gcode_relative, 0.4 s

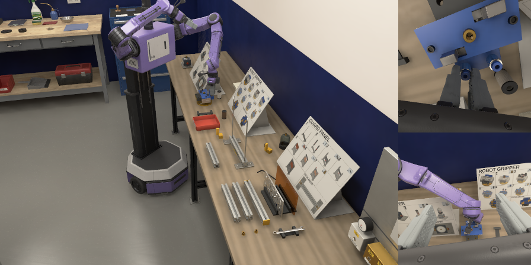R 389 48 560, 47 67 -57, 82 -57 0, 94. L 465 152 83, 0 0 -100, -35 93 0, 17. Base. Camera 1741 -1558 1138, -53 65 -54, 78 63 -2

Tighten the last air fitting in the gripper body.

T2 G91 G1 X-0.8 Y-2.6 Z0.0 A0.0 B0.0 C-25.7 S0.0
